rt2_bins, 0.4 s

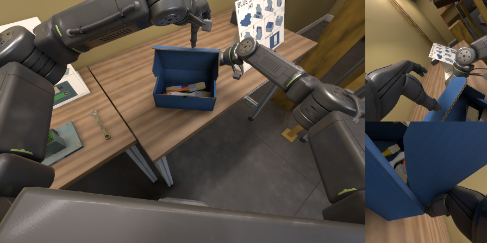R 691 -48 68, 40 18 -90, 8 97 23, 0, tips 13 36 104, 20 42 106, 5 41 105, -8 34 52, -17 34 47. L 583 2 287, 38 -14 -92, -85 33 -40, 76, tips 12 5 105, 20 -84 106, 5 -83 105, -8 -34 55, -18 -33 50. Base. Head 6 57. Camera 125 6 511, 53 5 -84, 10 -99 0

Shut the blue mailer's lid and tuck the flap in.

0 128 128 128 128 128 128 255 128 128 128 129 128 128 128 128 128 128 129 126 128 128 127 127 127 128 128 128 129 14 128 128 128 128 128 128 128 128 128 128 128 128 128 128 128 128 128 128 128 128
